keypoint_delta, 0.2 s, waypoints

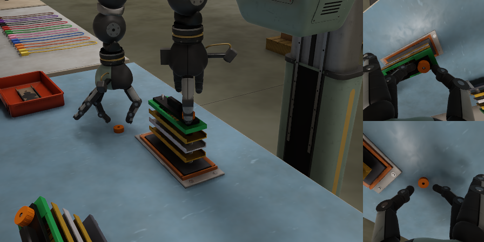R -171 448 929, 0 100 -1, -99 0 10, 39, tips 0 -30 145, 23 101 131, 0 27 146, -23 102 129. L 9 349 754, 0 100 -1, -3 0 -100, 33, tips 0 26 145, 23 -98 133, 0 -24 147, -23 -101 131. Base. Camera 488, -1 45 90, 100 1 0

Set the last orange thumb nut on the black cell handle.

R500500500495500500504500499t500500500i500502498m500500500r500500501 L501500500498500510498500490t500495500i500496496m500505500r500498498 B500500500
